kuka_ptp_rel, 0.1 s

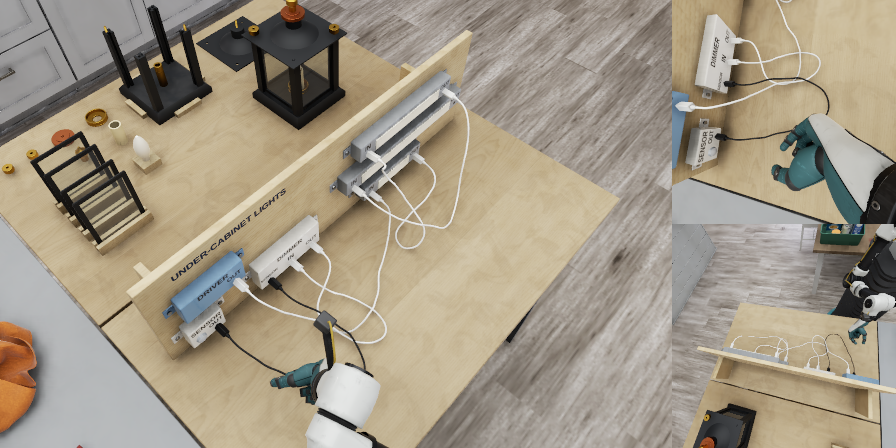R joints 3 16 120 5 -94 139, 461 -326 121, 76 31 -57, -24 -69 -68, 13, tips 14 27 124, 15 67 125, 7 44 74, -10 40 66, -22 39 59. Torso joints 428. Base. Camera 227 -82 1058, 27 -50 -82, -88 -47 0

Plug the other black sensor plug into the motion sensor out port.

PTP_REL {A1 0.16, A2 -0.06, A3 -0.22, A4 -0.03, A5 0.06, A6 -0.07}
